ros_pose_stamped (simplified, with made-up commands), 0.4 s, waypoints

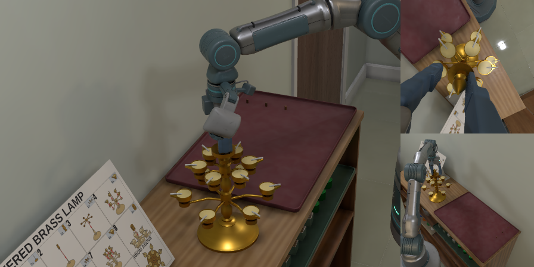R 631 258 1123, 0 1 -100, -30 95 1, 50. Base. Camera 515 1593 1961, 11 -85 -51, -99 -9 -6
pose: {position: {x: 0.6311, y: 0.2585, z: 1.1225}, orientation: {x: 0.152, y: -0.988, z: -0.004, w: 0.000}}
gripper: {position: 0.0504}
base: {forward: 0.0000, left: 0.0000, turn_left: 0.000}

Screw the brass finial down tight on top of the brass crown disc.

pose: {position: {x: 0.6309, y: 0.2593, z: 1.1388}, orientation: {x: 0.150, y: -0.989, z: -0.004, w: 0.000}}
base: {forward: 0.0001, left: 0.0002, turn_left: 0.000}
